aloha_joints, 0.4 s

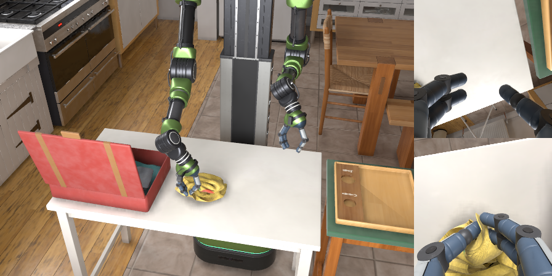R joints -4 25 48 42 -72 83, 590 -113 86, 1 0 -100, -4 -100 0, 0, tips 0 -8 145, 12 4 147, -12 6 147. L joints -5 -26 122 -40 -68 -104, 387 264 214, 25 0 -97, 48 87 13, 40, tips 0 29 145, 12 -28 146, -12 -28 146. Torso joints 812. Base. Camera 1862 276 1232, -81 -20 -56, -23 97 -1
[-0.088, -0.450, 2.134, -0.706, -1.183, -1.818, 0.32, 0.000, 0.029, 0.145, 0.012, -0.028, 0.146, -0.012, -0.028, 0.146, -0.073, 0.428, 0.838, 0.736, -1.260, 1.451, 0.00, 0.000, -0.008, 0.145, 0.012, 0.004, 0.147, -0.012, 0.006, 0.147, 0.812, 0.000, 0.000, 0.000]

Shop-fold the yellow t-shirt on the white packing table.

[-0.089, -0.448, 2.113, -0.711, -1.170, -1.804, 0.32, 0.000, 0.029, 0.145, 0.012, -0.029, 0.147, -0.012, -0.028, 0.146, -0.073, 0.443, 0.791, 0.743, -1.237, 1.428, 0.00, 0.000, 0.023, 0.126, 0.012, -0.020, 0.133, -0.012, -0.019, 0.133, 0.842, 0.000, 0.000, 0.000]
